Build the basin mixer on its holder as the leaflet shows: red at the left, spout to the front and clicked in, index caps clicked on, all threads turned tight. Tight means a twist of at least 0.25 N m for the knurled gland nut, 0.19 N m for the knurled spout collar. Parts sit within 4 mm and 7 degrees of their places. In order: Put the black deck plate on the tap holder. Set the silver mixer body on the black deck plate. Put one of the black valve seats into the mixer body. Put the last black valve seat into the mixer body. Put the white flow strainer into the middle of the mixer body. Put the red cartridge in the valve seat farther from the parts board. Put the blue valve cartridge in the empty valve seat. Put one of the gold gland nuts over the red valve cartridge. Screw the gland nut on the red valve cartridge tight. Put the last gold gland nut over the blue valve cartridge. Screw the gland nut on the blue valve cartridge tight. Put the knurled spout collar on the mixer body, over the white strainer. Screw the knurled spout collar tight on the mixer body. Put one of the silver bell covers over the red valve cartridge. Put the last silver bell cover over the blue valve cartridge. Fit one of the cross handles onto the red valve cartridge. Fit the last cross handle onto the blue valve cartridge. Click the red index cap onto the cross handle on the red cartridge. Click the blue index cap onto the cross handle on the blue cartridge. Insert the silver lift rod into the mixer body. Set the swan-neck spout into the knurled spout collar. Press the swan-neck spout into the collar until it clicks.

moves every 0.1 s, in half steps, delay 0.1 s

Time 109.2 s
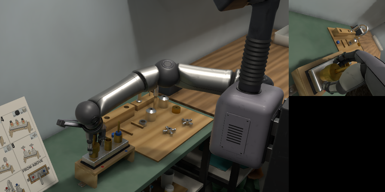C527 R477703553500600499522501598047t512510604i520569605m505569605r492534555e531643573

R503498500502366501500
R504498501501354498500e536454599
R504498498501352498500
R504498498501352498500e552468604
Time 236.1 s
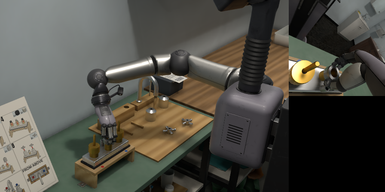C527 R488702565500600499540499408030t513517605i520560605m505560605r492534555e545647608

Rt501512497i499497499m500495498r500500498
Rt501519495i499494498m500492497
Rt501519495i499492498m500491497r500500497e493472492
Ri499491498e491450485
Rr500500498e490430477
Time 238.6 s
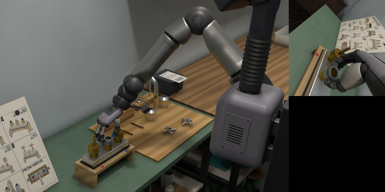C527 R487702565500600500413500450028t513518604i520559605m505558605r491536547e554603591

R503496500500648500500
R501496498502650501500
R501496498502652501500
R501498498502654501500
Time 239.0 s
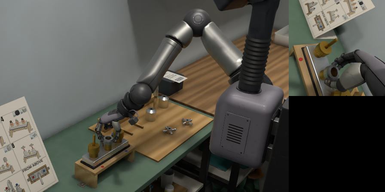C527 R488702565501600500404501528028t513519604i520560605m505559605r491536547e552607596

R501498498502654501500
R501498498502640501500t501512498i499494499m500495499
R501496498503598500500t500503500i500499500m500499500
R503498500503554500500t500499500i500501500m500501500
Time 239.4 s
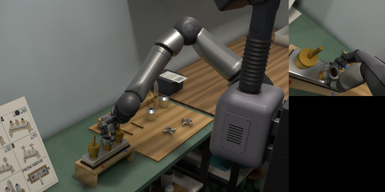C527 R488702565500600499455500589028t513518605i520559605m505559605r491536547e543611583

R503498500t500498500i500503500m500503500
R503498500500506500500t501498500i500504500m500504500
Rt501495500i500506500m500505500r500500501
Rt500495500i500505500m500505500r500499504
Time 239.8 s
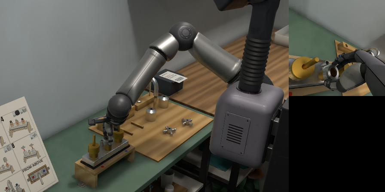C527 R488702565500600501477500597033t513516605i520562605m505562605r491536547e541614580

Rm500504500r501498505
Rr501498506
hold
Rr500500503
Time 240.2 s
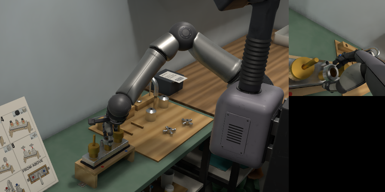C527 R488702565500600500477500597043t513511605i520567605m505567605r492534552e541613580

Rr500500502
R501498498500486500500
R500498500500446500500
R500498500500402500500
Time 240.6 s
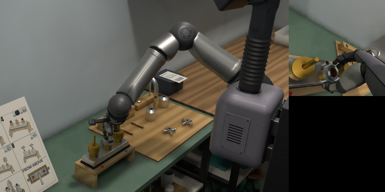C527 R488702565500600500474500597043t513511605i520567605m505567605r492534555e541613580

R501500498500368500500
R503498497500352500500
R504500495500348500500
R503498497500346500500
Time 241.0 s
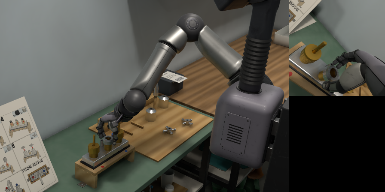C527 R487702566500600500420500559043t513511605i520567605m505567605r492533555e547609589

R504500498498348499500
R504500498498350499500
R500498497499356502500e502460443
R497494497497360503500e480470417
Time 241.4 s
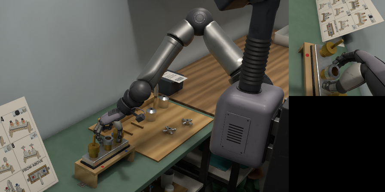C527 R488703565502600501402502482044t513511605i520567605m505567605r492533555e555606598

R498494499499360502500
R504496501498356499500e454526455
R506498502500350497500
R506500502500348497500t500502500i500498500m500498500
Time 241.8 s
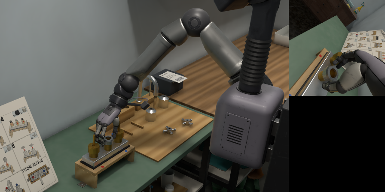C527 R487702565499600500442500419044t513511605i520567605m505567605r492533555e551604587

R506500499501346498500t500505500i500495500m500495500
R506500499501350498500e440584472
R504498501500384497500t500505500i500495500m500495500
R503498500500430497500t500505500i500495500m500495500
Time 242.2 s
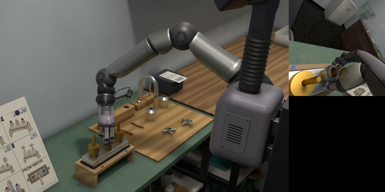C527 R487702565499600500520500402035t513515605i520563605m505563605r492533555e542615585

Rt500505500i500495500m500495500
Rt500505500i499500500m500501500
Rt500504499i499498499m500499499
R503498500500502500500t500511497i499495499m500495498r500501499
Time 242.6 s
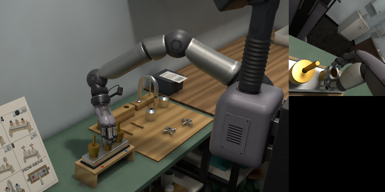C527 R488702565500600500540500408030t513518605i520561606m505561606r492533555e538620582

R501498498500538500500t501516495i499490498m500490497r500500497
R503498497500582500500t502518495i499490498m500490497
R501498498500624500500t502518495i499490498r500500498
R501498498500644500500r500500498e559418519
